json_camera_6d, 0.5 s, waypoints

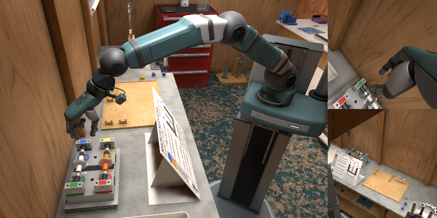R -236 76 721, -2 81 58, -93 20 -32, 16, tips 15 25 124, 15 69 125, 6 43 74. Base. Camera 846, 2 -81 -58
{"arm": {"position": [-0.236, 0.076, 0.721], "rotation": [0.378, 0.546, -0.748, -0.926, 0.205, -0.318], "gripper": 0.016, "thumb": [0.015, 0.025, 0.124], "index": [0.015, 0.069, 0.125], "middle": [0.006, 0.043, 0.074]}, "base": [0.000, 0.000, 0.000]}

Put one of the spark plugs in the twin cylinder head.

{"arm": {"position": [-0.235, 0.074, 0.722], "rotation": [0.378, 0.543, -0.750, -0.925, 0.204, -0.319], "gripper": 0.017, "thumb": [0.016, 0.024, 0.124], "index": [0.015, 0.069, 0.125], "middle": [0.006, 0.043, 0.074]}, "base": [-0.127, -0.008, 0.133]}
